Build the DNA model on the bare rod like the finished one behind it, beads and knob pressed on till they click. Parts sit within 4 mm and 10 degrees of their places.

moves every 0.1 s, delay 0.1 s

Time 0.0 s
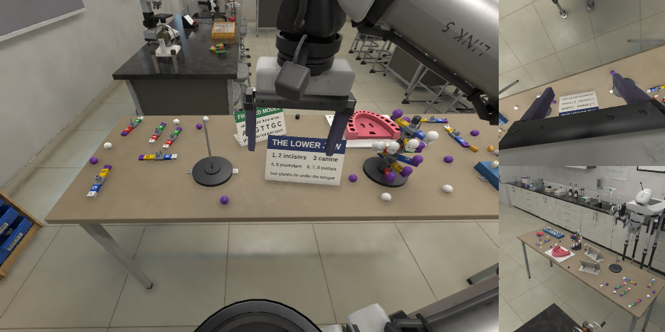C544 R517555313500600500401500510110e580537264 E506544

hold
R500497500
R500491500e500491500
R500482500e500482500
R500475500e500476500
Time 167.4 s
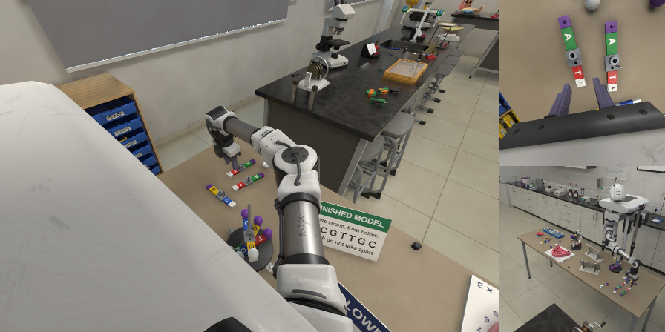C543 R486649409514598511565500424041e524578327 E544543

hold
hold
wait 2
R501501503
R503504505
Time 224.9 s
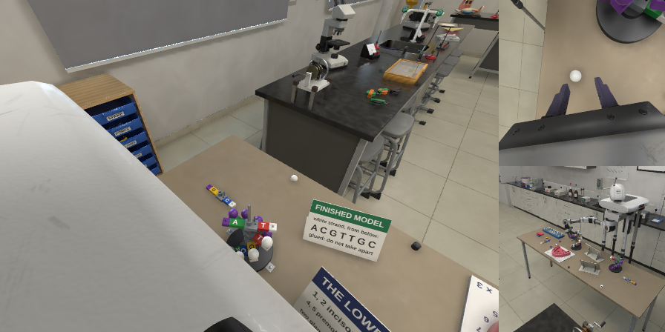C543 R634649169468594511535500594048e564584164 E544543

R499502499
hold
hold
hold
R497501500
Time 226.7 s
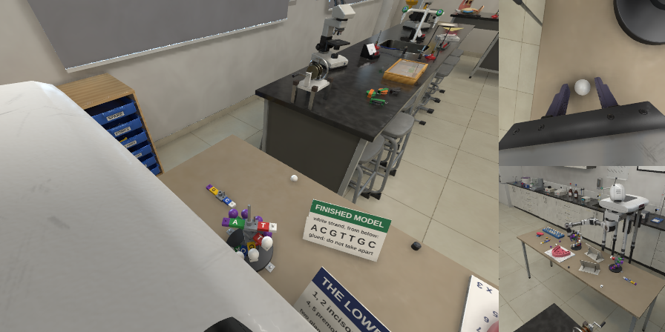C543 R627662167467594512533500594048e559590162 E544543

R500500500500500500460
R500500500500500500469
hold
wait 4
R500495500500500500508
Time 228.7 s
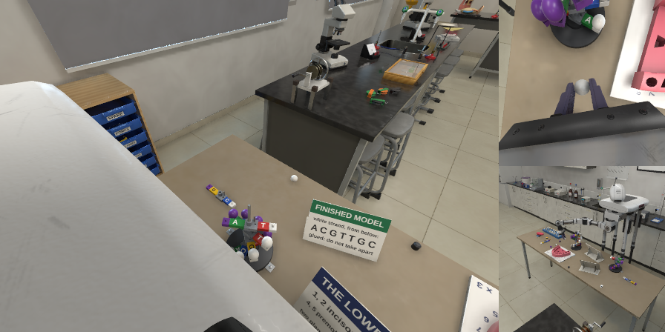C543 R654640198464592513533500594028e585581184 E544543

R501490556
R491490555
R482491554501500501500e498489497
R474492551
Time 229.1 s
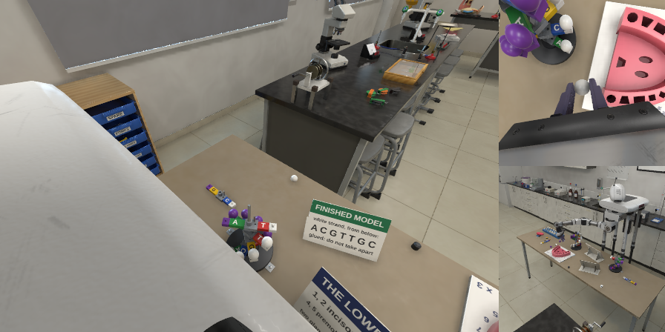C543 R654636221464592512533501594028e589580191 E544543

R469492548
R464493545
R462492543500500500500
R459493541
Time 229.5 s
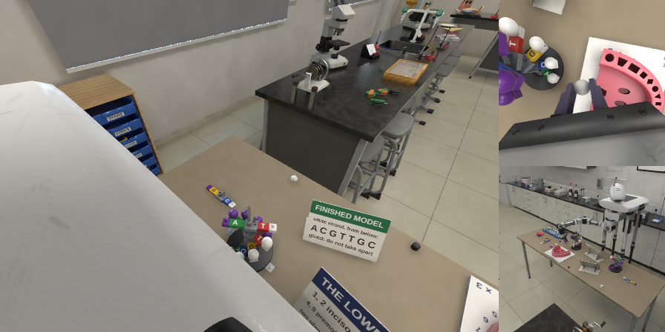C543 R641634241463592513533500594028e587577188 E544543

R458493540e495493494
R456493538e497494496
R455492537500500500500
R454491536
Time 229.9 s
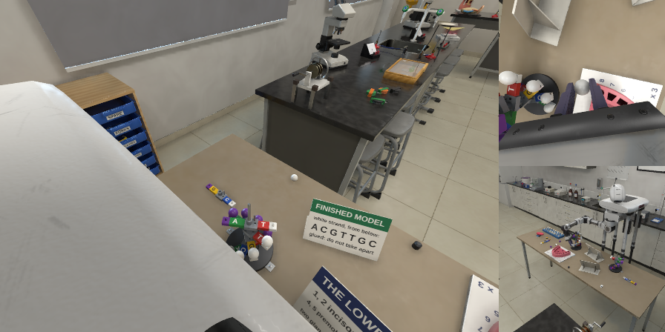C543 R624630258463592512533501594028e585575185 E544543

R453494534
R453493533
R453493533500500500500
R453492533
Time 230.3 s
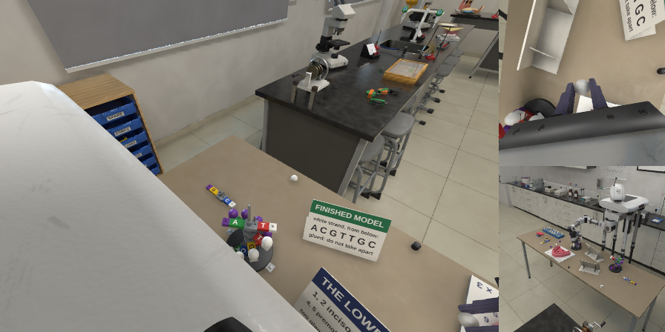C543 R605628273464592512533501594028e586573186 E544543

R452492533
R452493532500500500500
R451493531
R451493530500500499500e511488522
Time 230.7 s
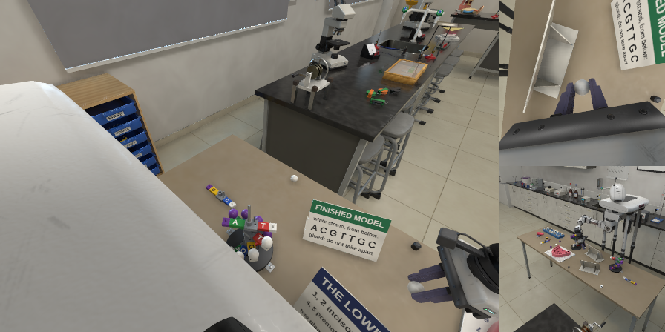C543 R585625286465593511533501594028e589571191 E544543

R451493530
R451493530
R451493530
R451493530500500500500
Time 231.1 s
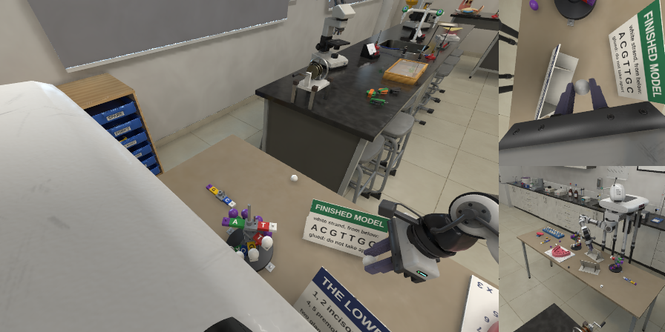C543 R565622299466593511533501594028e594566202 E544543

R451493530
R450494529500500499500
R450494529e508491553
R450494528e505493555
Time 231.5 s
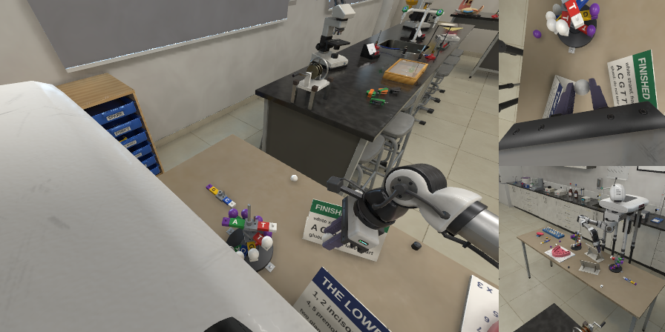C543 R545619312467594511533501594028e599560221 E544543

R453495528e501492555
R459497524500500500500e497489550
R466498519e495491541
R477500512e496495527
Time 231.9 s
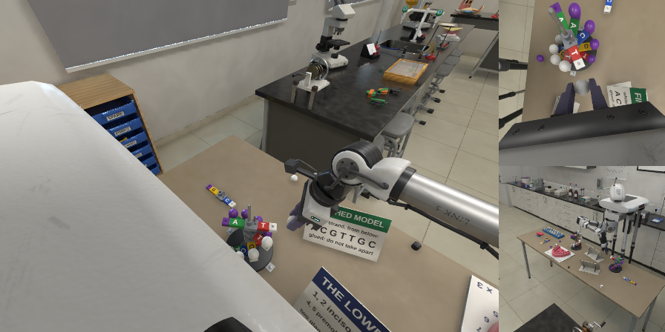C543 R526617323467594511533501594028e600557243 E544543

R486502507e497498517
R494502504e499499507
Re499500503
hold
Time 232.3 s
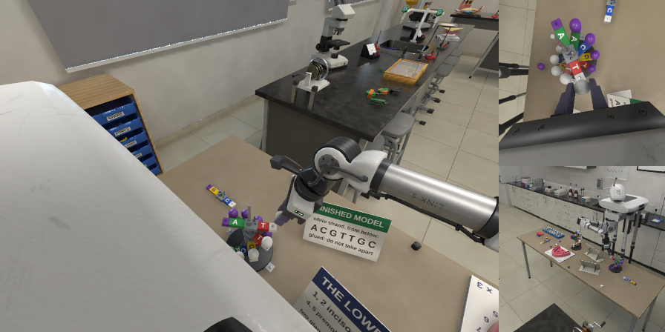C543 R521618326467594511533500594028e598555252 E544543

hold
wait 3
R496501499500500499490
R491504499
R489511499500500500500
